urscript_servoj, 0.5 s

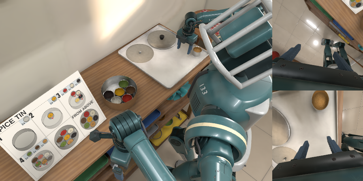R joints 78 108 -92 122 -94 77 -55, 262 -476 102, 0 0 -100, -93 36 0, 62. L joints 15 114 10 125 -56 97 -144, 285 350 332, 0 0 -100, 0 -100 0, 110. Torso joints 390. Base. Camera 171 581 1006, 22 -58 -79, -93 -36 0
servoj([1.3632, 1.8861, -1.6075, 2.1313, -1.6407, 1.3371, -0.9533]) # right
rq_move(111) # right
servoj([0.2615, 1.9863, 0.1823, 2.1812, -0.9750, 1.6871, -2.5131]) # left
rq_move(0) # left
set_torso([0.390])
set_base([0.000, 0.000, 0.0000])

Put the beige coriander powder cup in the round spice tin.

servoj([1.3333, 2.0882, -1.6911, 1.9717, -1.5973, 1.2279, -1.1679]) # right
servoj([0.2594, 1.9889, 0.1857, 2.1780, -0.9724, 1.6880, -2.5148]) # left
set_torso([0.389])
set_base([0.000, 0.000, -0.0001])
